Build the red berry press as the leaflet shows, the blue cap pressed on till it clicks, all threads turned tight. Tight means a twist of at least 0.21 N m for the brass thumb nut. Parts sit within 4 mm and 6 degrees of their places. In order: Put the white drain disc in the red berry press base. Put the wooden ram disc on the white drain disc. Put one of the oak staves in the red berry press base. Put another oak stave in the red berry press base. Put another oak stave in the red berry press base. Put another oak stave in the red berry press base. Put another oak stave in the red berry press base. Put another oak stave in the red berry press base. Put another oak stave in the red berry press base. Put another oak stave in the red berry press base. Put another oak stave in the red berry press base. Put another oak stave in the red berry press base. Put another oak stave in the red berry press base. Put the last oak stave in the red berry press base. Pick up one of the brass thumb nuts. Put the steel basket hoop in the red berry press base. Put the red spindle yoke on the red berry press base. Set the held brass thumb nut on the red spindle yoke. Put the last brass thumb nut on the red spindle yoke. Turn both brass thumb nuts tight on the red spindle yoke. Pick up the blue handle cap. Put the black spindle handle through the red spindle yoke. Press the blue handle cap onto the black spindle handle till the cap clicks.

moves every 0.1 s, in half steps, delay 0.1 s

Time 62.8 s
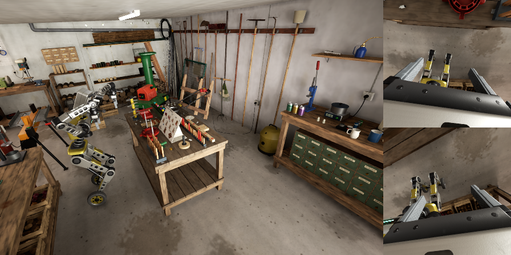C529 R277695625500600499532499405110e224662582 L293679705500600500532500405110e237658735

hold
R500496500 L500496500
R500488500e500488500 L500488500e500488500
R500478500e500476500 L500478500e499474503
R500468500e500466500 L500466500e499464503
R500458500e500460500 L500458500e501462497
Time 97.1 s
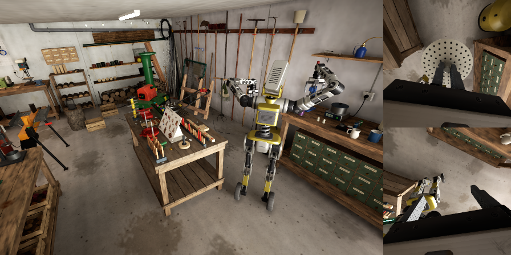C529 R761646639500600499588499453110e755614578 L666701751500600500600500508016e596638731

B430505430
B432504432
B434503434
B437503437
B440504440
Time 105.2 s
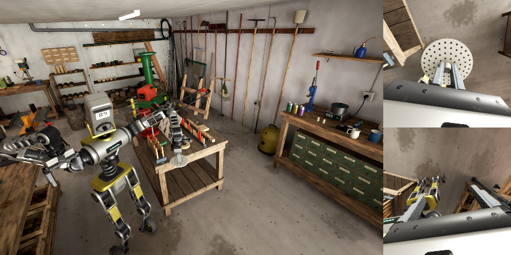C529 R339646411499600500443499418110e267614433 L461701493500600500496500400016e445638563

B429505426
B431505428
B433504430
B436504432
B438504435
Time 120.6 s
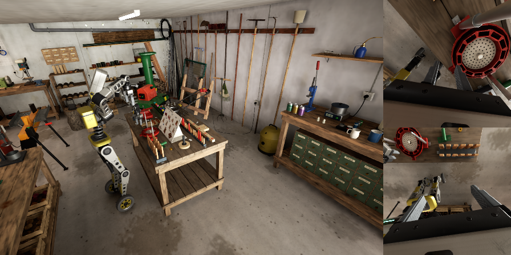C529 R358646635500600499568499427110e328613574 L334747728500600499595500468038e278659759

L501500497
R499500496
hold
hold
hold
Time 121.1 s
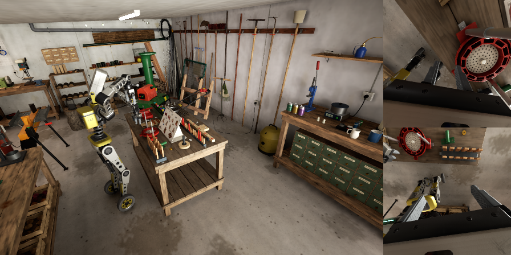C529 R359646637500600499570499429110e330613575 L333747729500600499595500470038e276659759

R513528489496486501460
R528560476492470503460
R541582465489460504460
R546590461486456503478e537548479
R545594459486454503500e529544481
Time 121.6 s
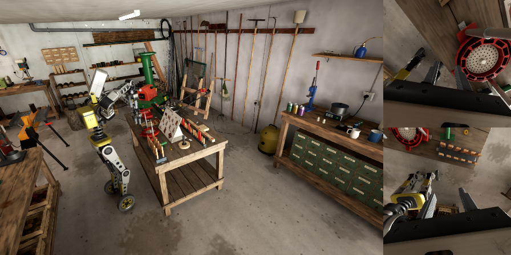C529 R365659631499600493584497446047e337620571 L333747729500600499595500470038e276659759

R543594460486452503500e537560479
R548594460486452503500
R551594463485452501500
R554592466485452499500
R558590473485450499500
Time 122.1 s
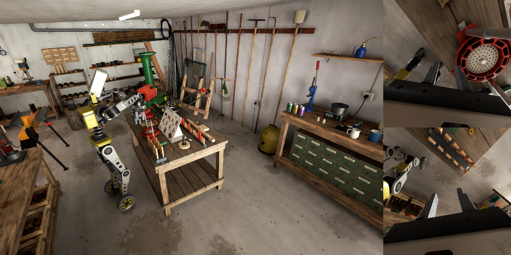C529 R378685621502598480599495488048e346636567 L333747729500600499595500470038e276659759

R567588481485448499500
R575586491486446496500
R581580502485446494500
R586574510487446492500
R592568521488448489500
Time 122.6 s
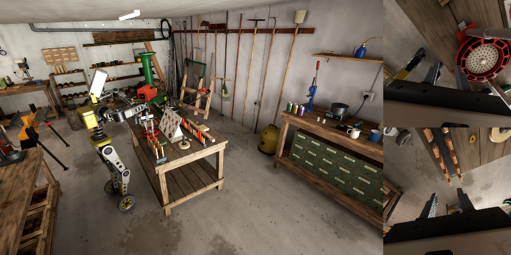C529 R397708618516594471593496537048e355648569 L332747729500600499595500470038e276659759

R595560530488448489500
R598554538489450487500
R598548544491452486500
R599540553491452486500
R598536557491452486500
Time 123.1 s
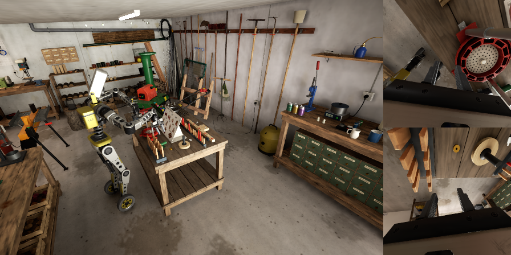C529 R422723628538589475565494576048e365679578 L333747729500600499595500470038e276659759

R598536557493452486500
R598536557493454486500
R598536557493454486500
R599536559493454486500
R598536557495454485500
